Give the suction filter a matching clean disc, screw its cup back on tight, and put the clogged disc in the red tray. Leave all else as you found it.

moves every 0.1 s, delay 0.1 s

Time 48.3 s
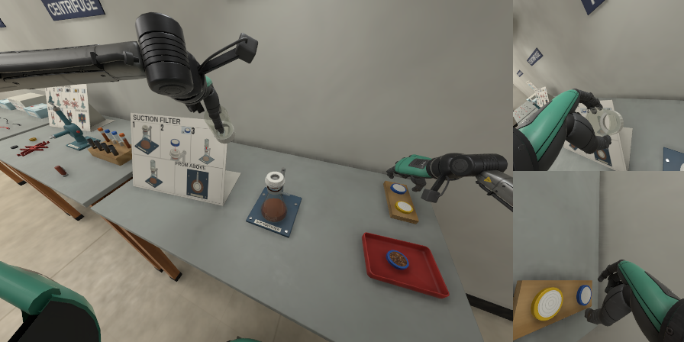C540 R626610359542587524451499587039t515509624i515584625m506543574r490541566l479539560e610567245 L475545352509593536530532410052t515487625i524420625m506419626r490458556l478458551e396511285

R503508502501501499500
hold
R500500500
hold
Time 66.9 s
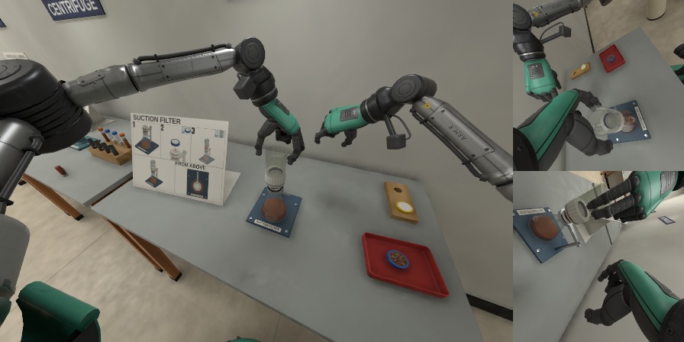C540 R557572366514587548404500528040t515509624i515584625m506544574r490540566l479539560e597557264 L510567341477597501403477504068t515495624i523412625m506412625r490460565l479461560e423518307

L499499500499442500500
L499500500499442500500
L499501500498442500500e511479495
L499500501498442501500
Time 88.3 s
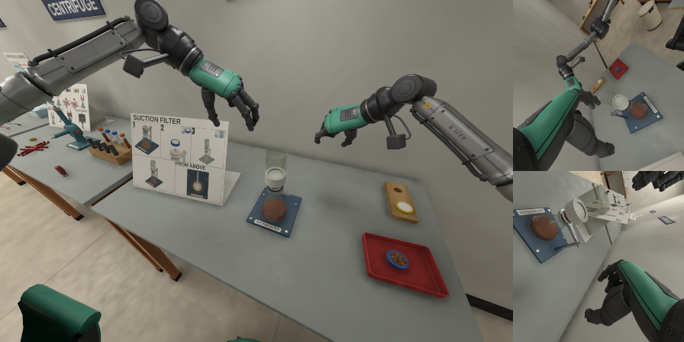C540 R557572366514587548404500528040t515509624i515584625m506544574r490540566l479539560e597557264 L484547349512597521405505531080t515501624i524405626m506405625r490460566l478461560e400525295

L496499501500497499500
hold
hold
hold
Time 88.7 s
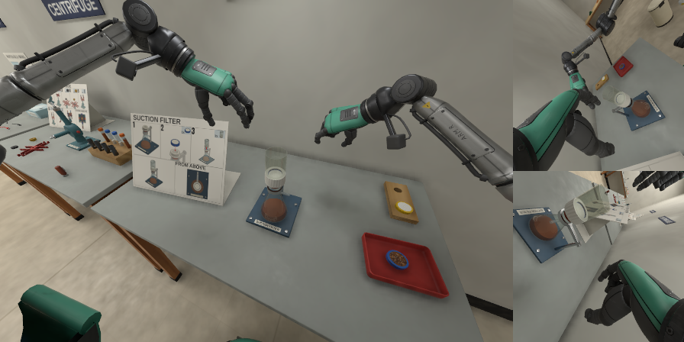C540 R557572366514587548404500528040t515509624i515584625m506544574r490540566l479539560e597557264 L482547350513597522404507527080t515501624i524405626m506405625r490460566l478461560e397526292

hold
hold
hold
hold
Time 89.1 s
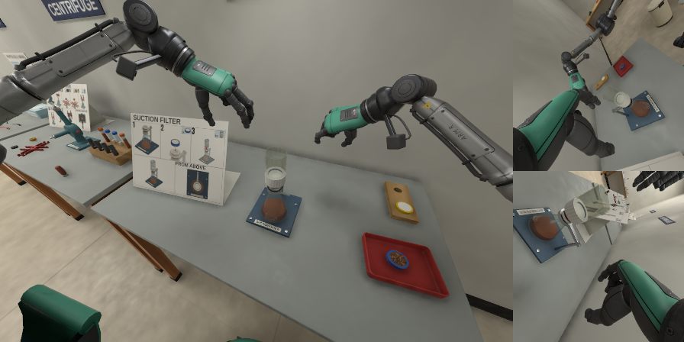C540 R557572366514587548404500528040t515509624i515584625m506544574r490540566l479539560e597557264 L482547350513597522404507527080t515501624i524405626m506405625r490460566l478461560e397526293

hold
hold
hold
hold
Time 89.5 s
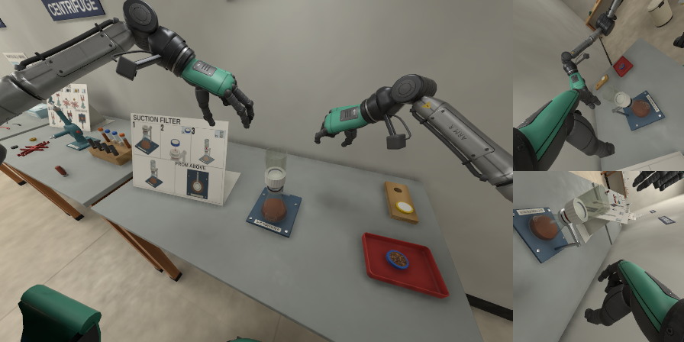C540 R557572366514587548404500528040t515509624i515584625m506544574r490540566l479539560e597557264 L482547350513597522404507527080t515501624i524405626m506405625r490460566l478461560e397526293

done
